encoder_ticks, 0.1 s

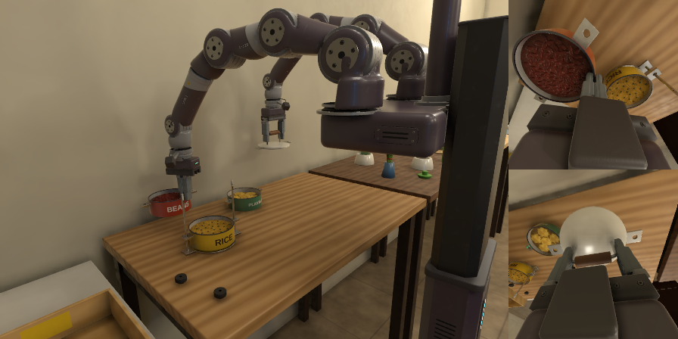R joints 2 53 12 68 0 45 6, 571 -205 232, 1 0 -100, -13 -99 0, 77. L joints 8 69 14 59 1 38 -77, 561 259 115, -1 -1 -100, -93 -38 1, 4. Torso joints 929. Base. Camera -226 811 444, 64 -72 -26, -75 -66 -3
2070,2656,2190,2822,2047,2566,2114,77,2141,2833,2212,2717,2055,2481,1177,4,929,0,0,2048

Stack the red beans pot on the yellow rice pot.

2070,2655,2190,2824,2047,2565,2113,67,2142,2704,2241,2821,2053,2473,1177,0,930,0,0,2048
